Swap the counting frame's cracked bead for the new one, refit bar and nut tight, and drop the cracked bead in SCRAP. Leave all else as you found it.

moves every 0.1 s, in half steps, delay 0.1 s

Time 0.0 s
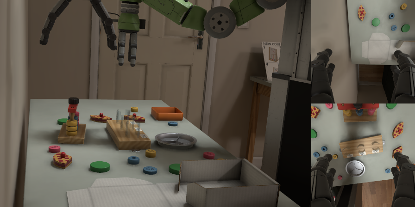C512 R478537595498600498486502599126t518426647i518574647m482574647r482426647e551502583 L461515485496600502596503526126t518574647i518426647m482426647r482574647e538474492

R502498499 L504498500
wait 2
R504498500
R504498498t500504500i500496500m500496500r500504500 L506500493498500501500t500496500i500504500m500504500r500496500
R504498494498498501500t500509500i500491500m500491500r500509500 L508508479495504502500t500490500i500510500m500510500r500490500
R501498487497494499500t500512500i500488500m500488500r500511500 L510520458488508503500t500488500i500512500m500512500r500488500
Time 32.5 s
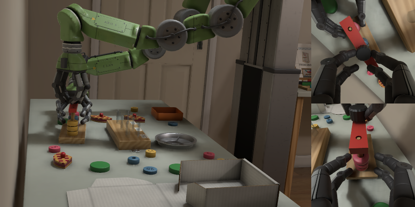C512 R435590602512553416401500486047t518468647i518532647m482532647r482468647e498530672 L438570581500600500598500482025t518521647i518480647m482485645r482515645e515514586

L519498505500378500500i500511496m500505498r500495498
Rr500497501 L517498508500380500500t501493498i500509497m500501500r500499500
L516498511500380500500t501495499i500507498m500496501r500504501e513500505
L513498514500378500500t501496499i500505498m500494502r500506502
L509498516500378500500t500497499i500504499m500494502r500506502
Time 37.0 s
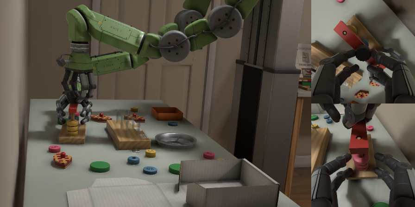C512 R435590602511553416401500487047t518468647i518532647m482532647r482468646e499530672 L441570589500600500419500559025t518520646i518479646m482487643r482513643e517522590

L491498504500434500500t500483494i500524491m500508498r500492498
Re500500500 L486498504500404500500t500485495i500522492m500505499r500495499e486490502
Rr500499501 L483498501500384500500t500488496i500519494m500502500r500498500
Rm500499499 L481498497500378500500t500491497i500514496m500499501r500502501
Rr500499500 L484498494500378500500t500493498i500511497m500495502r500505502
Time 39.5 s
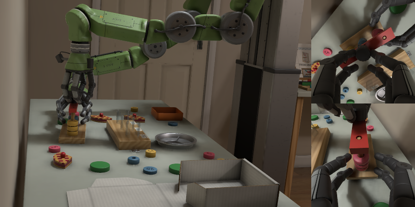C512 R435590602511553416401500486047t518468647i518532647m482532647r482468646e498530672 L443569584500600500534500594026t518521647i518478647m482483646r482518646e520507587

L499500513500414500500t500501500i500499500m500498500r500502500
L499500507500444500500t500502500m500495501r500505501
Lt500502500i500498500m500494501r500506501
L502500499500506500500t500503500i500498500m500495501r500505501
Rm500500501 L502500495500536500500t500503500i500497500m500496501r500504501
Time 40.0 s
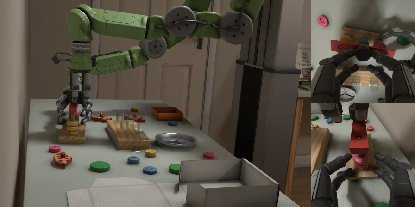C512 R435590602511553416401500486047t518468647i518532647m482532647r482468647e498530672 L443569587500600499471501596030t518523647i518477647m482482645r482519645e520503589

Rm500501500 L501500488502566499500t500505500i500495500m500492501r500507501
L499500483502596499500i500497499
L496500482501614502500m500494500r500505500
L495502483500622500500r500503500
L491500484500622500500
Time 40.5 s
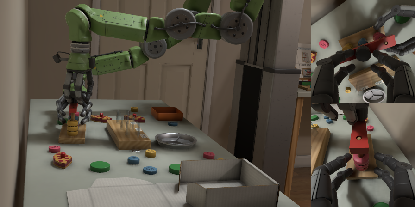C512 R435590602511553416401500486047t518468647i518532647m482532646r482468646e498530672 L443569584500600500533500594039t518528647i518473647m482474647r482526646e520505587

L485498487500622500500
L484500489500622500500
Rm500500501 L484500494500622500500
L484500498500620500500
L481500502501622502500
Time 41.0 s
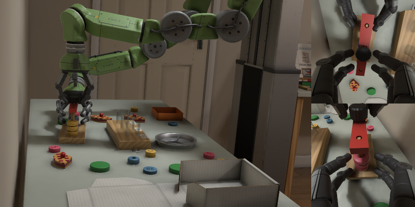C512 R435590602512553416401500486047t518468647i518532647m482532646r482468646e498530672 L439569581500600500599500515039t518528647i518473646m482473646r482527646e516507586

L483500505501622502500
Rr500499501 L484500509500622500500
L489498514500622500500
L492500517500622500500
L495500518500622500500
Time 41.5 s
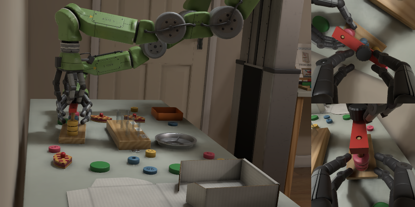C512 R435590602511553416401500487047t518468647i518532647m482532647r482468647e498530672 L435569583500600500560500420039t518528647i518473646m482473646r482527646e512508587

L498500516500622500500
Rm500501500 L503500516501622502500
L507500516501622502500
L509500516500620500500
L512500512500620500500
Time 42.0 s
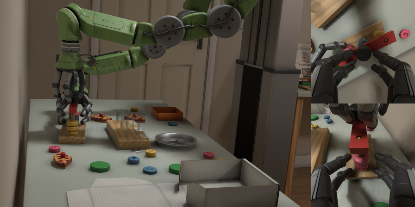C512 R435590602511553416401500486047t518468647i518532647m482532647r482468647e498530672 L435569588500600500447500415039t518528647i518473646m482473646r482527646e512512589

Rr500499501 L515500509500622500500
L518502507500622500500
L519500503500622500500
L519500498500622500500
L517500495500608500500t501494499i500504500m500504500r500495500
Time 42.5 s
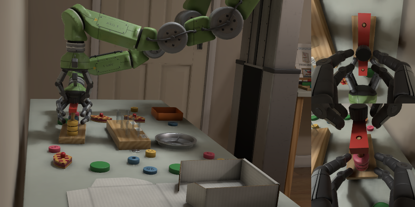C512 R435590602512553416401500486047t518468647i518532647m482532647r482468647e498530672 L439569590500600500400500507039t518528647i518473646m482473646r482527646e516517590

L514502496500586500500
L507500497500554500500t500494500i500504500m500504500
L503500497500526500500t500496500i500504500m500504500r500495500
Li500504500m500504500
L502500499t500495498i500508498m500507498r500493498
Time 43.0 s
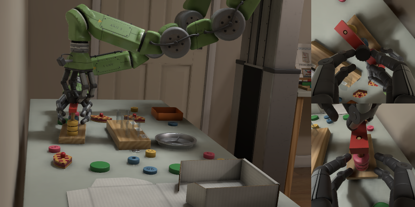C512 R435590602512553416401500486047t518468647i518532647m482532647r482468647e498530672 L441569590500600500418500558028t518521647i518477646m482478646r482521646e517520590

Lt500489496i500517494m500516494r500484494
Lt500482493i500526489m500523490r500477489
L498500501500486500500t500483493i500524490m500518492r500482492
L495498502500464500500t500483494i500523491m500510497r500490496
L491498504500434500500t500486495i500519493m500504499r500496499
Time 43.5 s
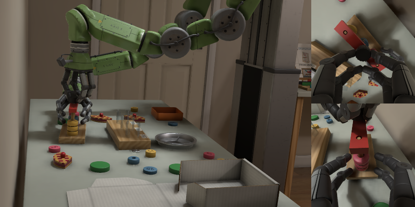C512 R435590602512553416401500486047t518468647i518532647m482532647r482468647e498530672 L441570590500600500415500552024t518519646i518480646m482494640r482505640e517519590

L486498504500406500500t500488497i500516495m500501501r500499501
L483498501500388500500t500491497i500513496m500498501r500502501
L484498498500382500500t500493498i500510497m500495502r500505502
L484500494500382500500t500495498i500508498m500493502r500506502
L485500491500382500500t500496499i500506499m500493503r500507503
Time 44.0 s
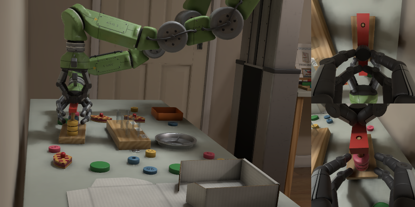C512 R435590602512553416401500486047t518468647i518532647m482532647r482468647e498529672 L438569590500600500403500477025t518520647i518479646m482492642r482508642e514515590

L488500488500382500500t500497499i500504499m500494502r500506502
L489500485500382500500m500495502r500505502
Rr500498501 L493500484500380500500t500497499i500503499
L496500482500380500500t500496499i500505499m500499500r500501500e496488491
L501500482500382500500t500494498i500507498m500503499r500497499e500496491
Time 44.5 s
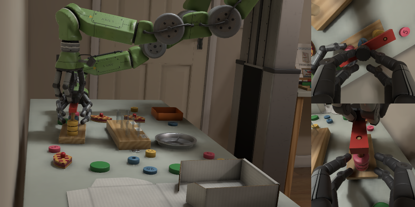C512 R435590602512553416401500486047t518468647i518532647m482532647r482468647e498530672 L434569586500600500483500402026t518521647i518478647m482483646r482516646e511508588

L505500482500382500500t500493498i500508498m500504499r500496499e503494492
Re502506499 L508500483500380500500i500509498m500504499r500496499
L511500484500380500500
L514500487500380500500t500494498i500507498m500500499r500501500
L516500491500382500500t501496499i500505499m500497501r500503501
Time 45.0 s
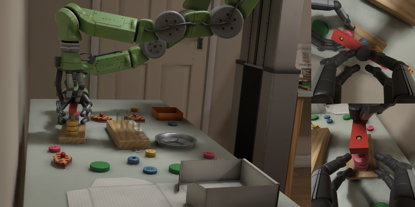C512 R435590602512553416401500486047t518468647i518532647m482532646r482468647e498530672 L436569583500600500570500429025t518521647i518479647m482487645r482512644e513507586

L517500495500382500500i500504499m500496501r500504501
L519500498500380500500t501497499i500503499m500496501
Rm500500501 L519500503500380500500t500497499m500497501r500503501
L518500505500380500500t500496499m500499500r500501500
L515500509500382500500t500494498i500507498m500503499r500497499e513500505
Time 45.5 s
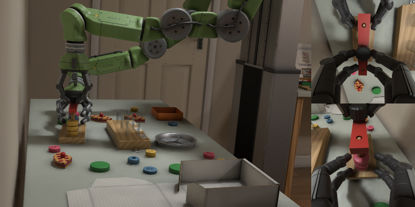C512 R435590602512553416401500486047t518468647i518532647m482532647r482468647e498530672 L440569582500600500593500536026t519521647i518478647m482483646r482516646e518504586

L514500511500382500500t500493498i500509497m500505498r500495498e511504506
L511500515500380500500t500492498i500510497m500505499e510506507
L507500516500380500500r500496499e505502507
L505500515500394500500t500494498i500509497m500501500r500499500
L500498511500416500500t500495499i500507498m500498501r500501501
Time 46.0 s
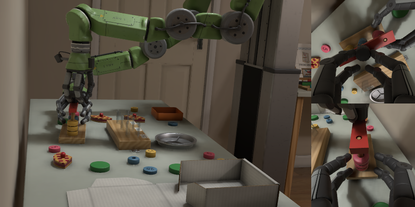C512 R435590602511553416401500486047t518468647i518532647m482532647r482468647e498530672 L443569585500600500515500599025t519520647i518479647m482487644r482511644e520505588

L499498507500446500500t500496499i500506499m500497501r500504502e497496503
Rm500501500 L499496503500476500500t500497499i500505499m500496501r500504501
L500494500t500497499i500504499m500496501r500504501e500508500
Re497496499 L502494499i500503499r500503501e499506498
L502496499t500498499m500497501r500503501
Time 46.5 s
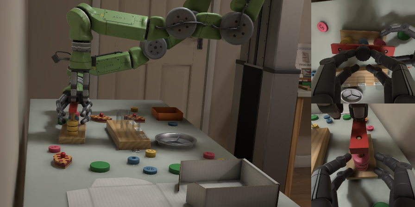C512 R435590602511553416401500486047t518468647i518532647m482532647r482468647e499531672 L443568587500600500483500598026t519521647i518478647m482484645r482515645e520504588

hold
hold
Lt500496499i500505498m500501499r500499499
Lt500494498i500509497m500505498r500495498
L500498500t500492498i500510497m500507498r500493498
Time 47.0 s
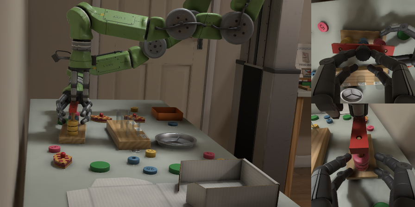C512 R435590602512553416401500486047t518468647i518532647m482532647r482468647e498529672 L443568587500600500483500599026t519521647i518478647m482482646r482517646e520505588

L500494500i500511497m500507498r500493498
L503488497
Rm500501500 L506484493t500494498i500509498m500500501r500499500
R509514500 L513484481500504500500t500495498i500507498m500496501r500503501
R509510500 L524488465500508500500t500496499i500506499m500495502r500505502
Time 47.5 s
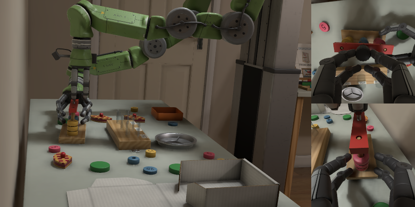C512 R435590602512553416401500486047t518468647i518532647m482532647r482468647e498529672 L444566586500600500483500599025t519520647i518479647m482489644r482510644e521504588

R509504500504500500500 L539500444502512499500t500497499i500505499m500495501r500506502
R510494498507500501500 L551510427502514499500t500498499i500504499m500496501
R509484492514500502500r500497500 L558518418500516500500i500504499r500503501
R507474486524500505500m500499500 L560524417500518500500i500503499m500498500r500502500
R505468482536498506500r500500499 L558534418499518498500t500496499i500505499m500499500r500500499e539536474
